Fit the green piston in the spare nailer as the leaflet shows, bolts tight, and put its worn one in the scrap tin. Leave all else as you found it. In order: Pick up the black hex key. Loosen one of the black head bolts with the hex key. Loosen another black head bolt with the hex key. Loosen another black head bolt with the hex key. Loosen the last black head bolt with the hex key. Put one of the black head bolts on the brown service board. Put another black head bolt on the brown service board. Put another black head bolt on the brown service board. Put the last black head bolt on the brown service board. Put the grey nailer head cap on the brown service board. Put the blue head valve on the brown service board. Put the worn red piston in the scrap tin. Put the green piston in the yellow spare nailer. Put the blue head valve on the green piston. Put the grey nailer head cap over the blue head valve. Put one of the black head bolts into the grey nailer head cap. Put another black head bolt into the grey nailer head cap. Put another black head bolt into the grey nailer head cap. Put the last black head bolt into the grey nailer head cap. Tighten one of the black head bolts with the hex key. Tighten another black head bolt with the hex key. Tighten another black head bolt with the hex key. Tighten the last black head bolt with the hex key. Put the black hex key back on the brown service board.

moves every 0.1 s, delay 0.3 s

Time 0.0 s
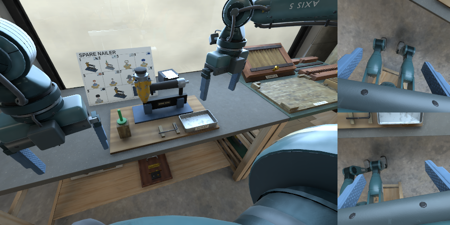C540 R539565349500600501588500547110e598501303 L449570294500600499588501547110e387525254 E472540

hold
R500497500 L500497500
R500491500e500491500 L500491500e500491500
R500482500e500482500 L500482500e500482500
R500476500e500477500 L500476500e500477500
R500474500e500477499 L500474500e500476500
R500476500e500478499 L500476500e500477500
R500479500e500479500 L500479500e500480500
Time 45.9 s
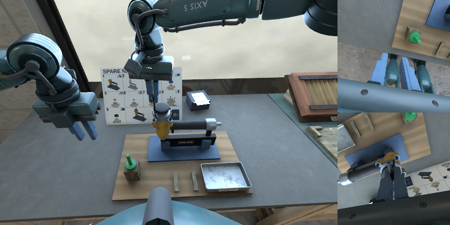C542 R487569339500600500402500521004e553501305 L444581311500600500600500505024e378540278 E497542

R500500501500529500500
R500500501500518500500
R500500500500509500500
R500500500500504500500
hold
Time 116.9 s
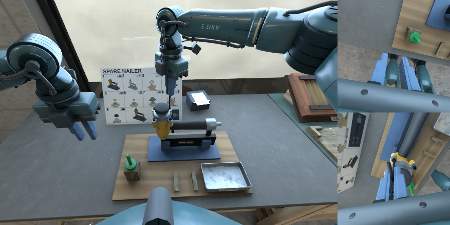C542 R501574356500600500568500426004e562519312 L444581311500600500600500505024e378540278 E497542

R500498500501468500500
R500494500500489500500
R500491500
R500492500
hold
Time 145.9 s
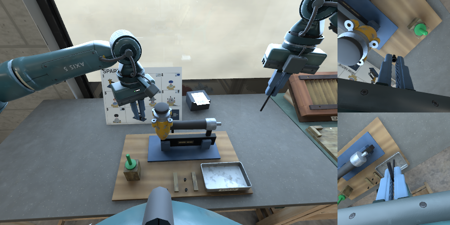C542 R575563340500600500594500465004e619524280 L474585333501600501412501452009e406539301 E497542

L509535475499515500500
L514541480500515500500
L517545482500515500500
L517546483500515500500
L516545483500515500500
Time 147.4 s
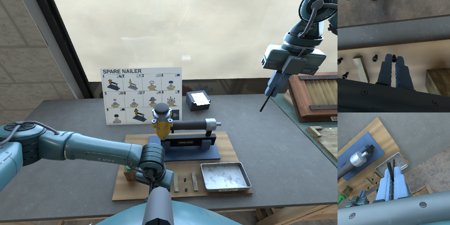C542 R575564340500600500594500465004e619524280 L488643299499600499405500530009e415570299 E497542

hold
L500500500
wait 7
L500500500500500500510
hold
hold
hold
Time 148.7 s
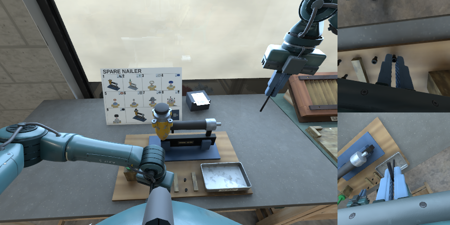C542 R575564340500600500594500465004e619524280 L488644299500600500405500530009e415570299 E497542

L500496500500502500537
L500481500500511500500
L501465502501521500540
L504456506500533500540
L507452510500543500532
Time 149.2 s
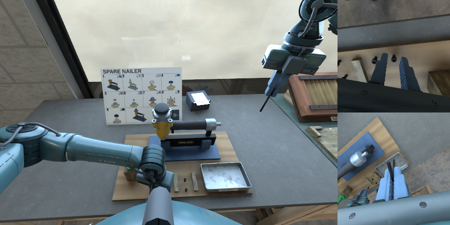C542 R575564340500600500594500465004e619524280 L488643299500600499405500531027e415570299 E497542

L509451514500547500500
L510452516500547500500
L511452518500548500500
L510454519500548501500
L509456521500548501500
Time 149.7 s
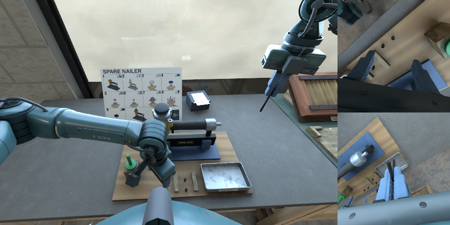C542 R575564340500600500594500465004e619524280 L491620303500600500442500582072e416554304 E497542

L506459525500547500500
L502463531500548500500
L498467537500548500500
L494471541500548500500
L492475543501548500500
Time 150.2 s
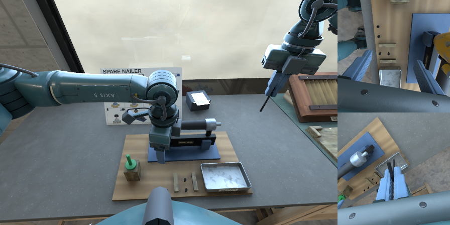C542 R575564340500600500594500465004e619524280 L496594317500600500535500594077e421537307 E497542

L493479544501548500500
L495485542501546500500
L498498532501535500500
L500509521501522500500
L500509511501511500500
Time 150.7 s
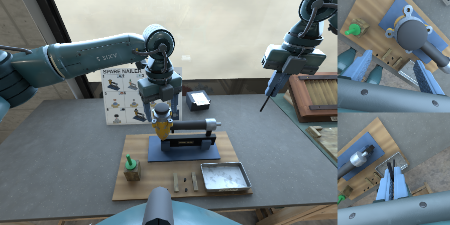C542 R575564340500600500594500465004e619524280 L493581337500600500592500540077e424533307 E497542

hold
hold
hold
L500511500500499501500
L500522500
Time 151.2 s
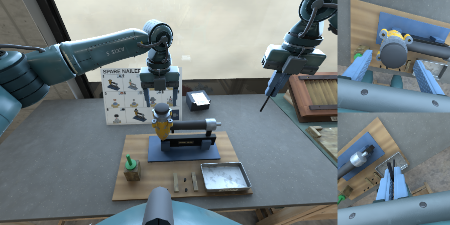C542 R575564340500600500594500465004e619524280 L492582347500600500600500503077e428534308 E497542

L500525500
L499522500
L499518500
L500513500
hold
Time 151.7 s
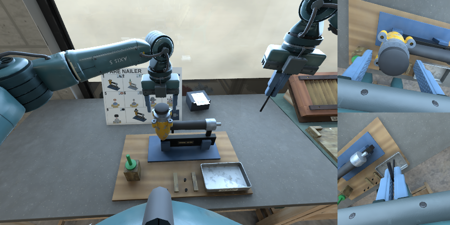C542 R575564340500600500594500465004e619524280 L492589347500600500600500504077e428537309 E497542

L500502499
L500500500500500500495
hold
L501500500500500500495
L501500500500500500495
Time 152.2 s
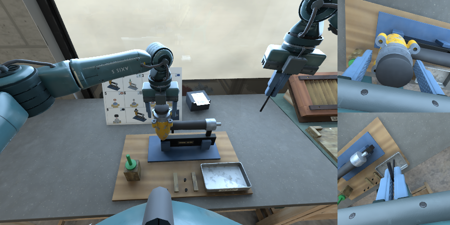C542 R575564340500600500594500465004e619524280 L492595347500600500600500504077e428540309 E497542

L500500500500500500495
L499500500500500500495
L500500500500500500495
L500500500500500500495
L500500500500500500495
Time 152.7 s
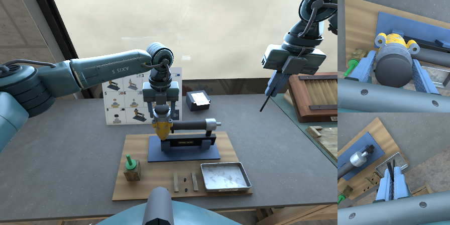C542 R575564340500600500594500465004e619524280 L492595347500600500600500504062e428540309 E497542

hold
L500500500500500500495
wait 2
L500485500
L500471499
L500466498
L499469494
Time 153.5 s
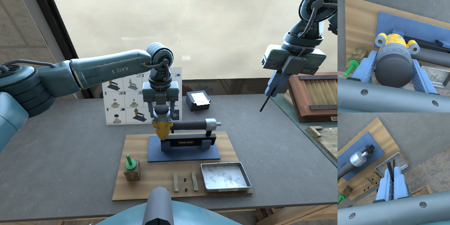C542 R575564340500600500594500465004e619524280 L492593347500600500600500504060e428539308 E497542

L497479480
L495490464
L494498455
L494503453e479498494
L495512459
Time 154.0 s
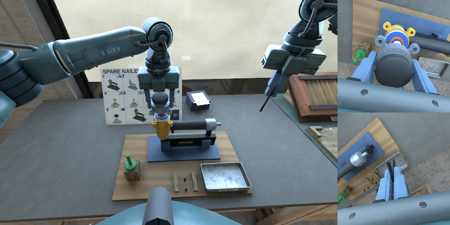C542 R575564340500600500594500465004e619524280 L491579338500600501600500504060e423533307 E497542

L496520467
L497529477
L498535485
L498543492
L499548498
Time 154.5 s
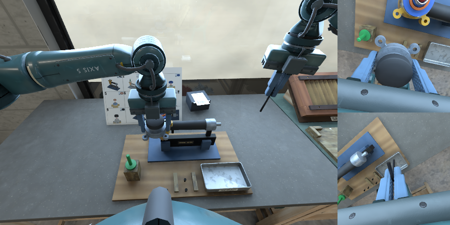C542 R575564340500600500594500465004e619524280 L489585320500600500600500504060e416534305 E497542

L500551500
L501551500
L501551500
L500551501
L500551501
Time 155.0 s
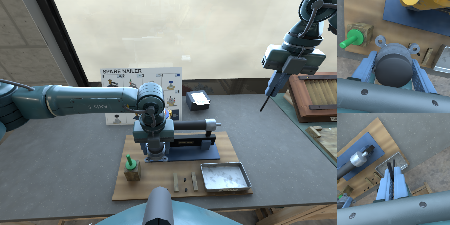C542 R575564340500600500594500465004e619524280 L488613317500600500600500504060e415550305 E497542

L500549500
L500542500
L500533500
L500522500
L500513500
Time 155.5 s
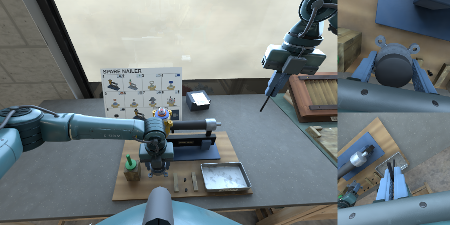C542 R575564340500600500594500465004e619524280 L488638316500600500600500504060e417561303 E497542

L500505501
L500501500
hold
hold
L500500500500499500513
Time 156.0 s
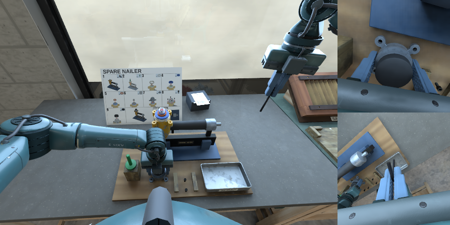C542 R575564340500600500594500465004e619524280 L488646317500600500600500504060e419567302 E497542

hold
hold
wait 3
L500479500
L500458500
L500449500
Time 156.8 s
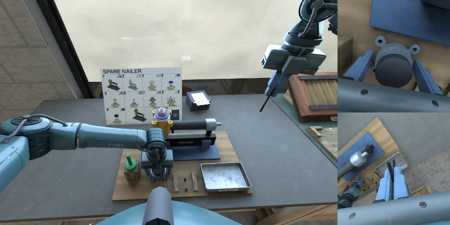C542 R575564340500600500594500465004e619524280 L488646317500600500600500505073e419567302 E497542

L499451499500501500497
L499451500
L500450500500500500496
L500450499
L500451499
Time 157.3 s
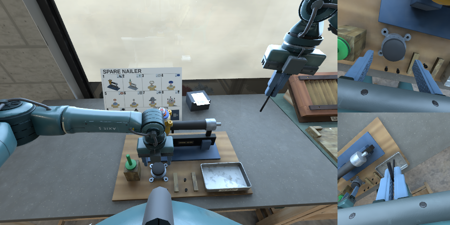C542 R575564340500600500594500465004e619524280 L488624317500600501600500504070e416557304 E497542

L500451500
L501451500499500500497
L501455504
L502462509
L503472519
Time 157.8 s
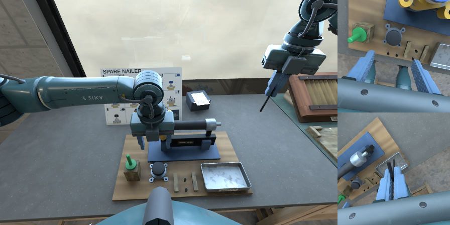C542 R575564340500600500594500465004e619524280 L488594317500600500600500504066e414540305 E497542

L504482529
L505493538
L506500544
L506504543
L505505537
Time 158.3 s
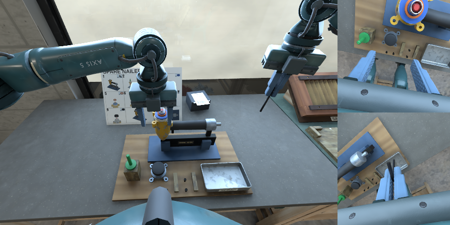C542 R575564340500600500594500465004e619524280 L490581327500600500600500504066e417534306 E497542

L503504527501501500500
L502502516
L501501508
L501501504
hold
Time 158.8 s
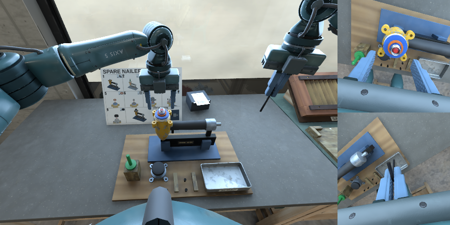C542 R575564340500600500594500465004e619524280 L492583346500600499600500504066e428535308 E497542

hold
hold
L499514500
L499526501500499500500
L500526501
L500517500
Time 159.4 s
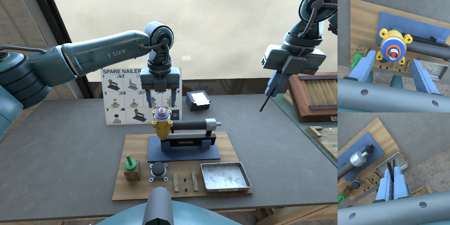C542 R575564340500600500594500465004e619524280 L493583347500600500600500504066e428536309 E497542

L500508500
L500502500
hold
L500500500500500500496
hold
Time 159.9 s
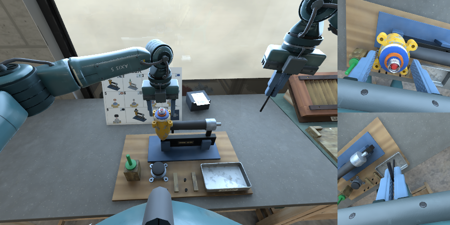C542 R575564340500600500594500465004e619524280 L492593347500600500600500504066e428540309 E497542

L500500500500500500496
hold
L500500500500500500496
hold
L500500500500500500496
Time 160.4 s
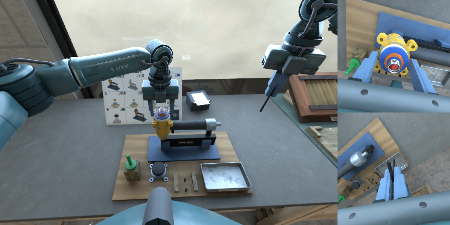C542 R575564340500600500594500465004e619524280 L492593347500600500600500504058e428540309 E497542

hold
L500500500500500500496
hold
L500500500500500500496
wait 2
L501494500
L501487499
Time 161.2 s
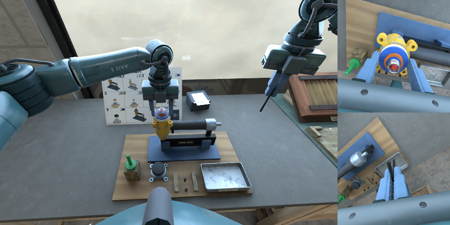C542 R575564340500600500594500465004e619524280 L492593347500600500600500504051e428540309 E497542

L500480499
L501477498
L506480493
L513485485
L521492475e507491500
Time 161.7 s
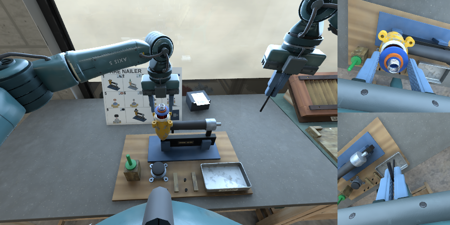C542 R575564340500600500594500465004e619524280 L493585347500600500600500505051e428536309 E497542

L526498469
L528502467
L526505469
L523511473
L519517478
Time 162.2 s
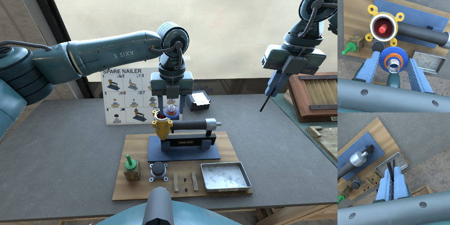C542 R575564340500600500594500465004e619524280 L504582334500600501600500505051e433533309 E497542

L514524484
L510529489
L506535493
L503540497
L501543499
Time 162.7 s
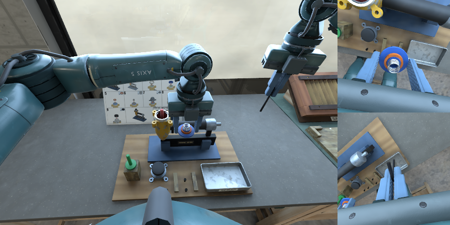C542 R575564340500600500594500465004e619524280 L513590323500600500600500505051e438536310 E497542

L500544501
L500544501
L500545500
L500544500
L500544501
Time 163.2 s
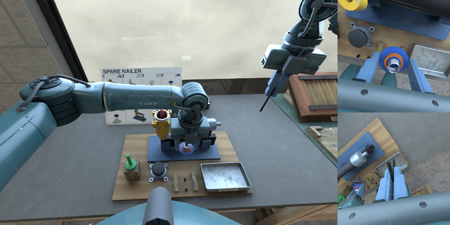C542 R575564340500600500594500465004e619524280 L514613322500600500600500504051e440547310 E497542

L500543501
L500541500
L500533500
L499524500
L499516500
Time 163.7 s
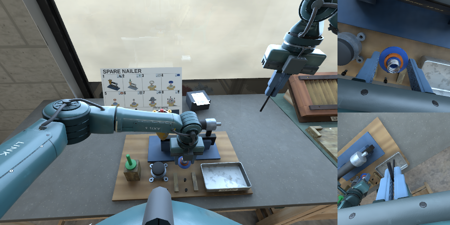C542 R575564340500600500594500465004e619524280 L514637322500600500600500504051e443559307 E497542

L500510500
L501505500
hold
hold
L500500500
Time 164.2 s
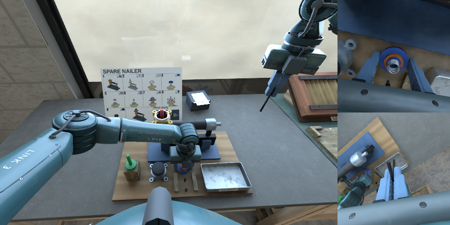C542 R575564340500600500594500465004e619524280 L514647322500600500600500504051e445566305 E497542

L500500500500500500513
hold
hold
hold
hold
hold
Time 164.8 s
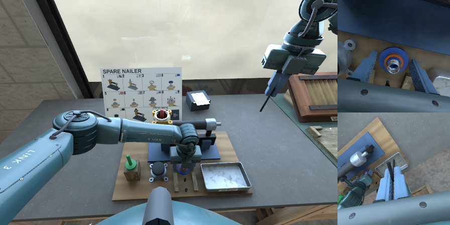C542 R575564340500600500594500465004e619524280 L514647322500600500600500504064e445566305 E497542

L500478500
L500458500501499500496
L499454501504494502500
L498461502507489504500
L499464502510486505496
L499465502510486505500
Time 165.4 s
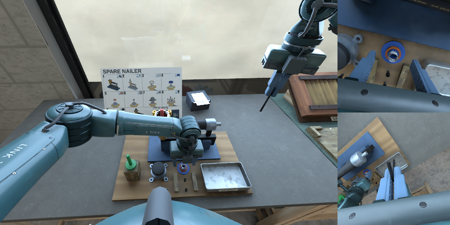C542 R575564340500600500594500465004e619524280 L514634322499600503600501508060e443559308 E497542

L498464502510486505496
L498464502510486505500
L498465502510486505496
L498465501510487505500
L498464501510487505496
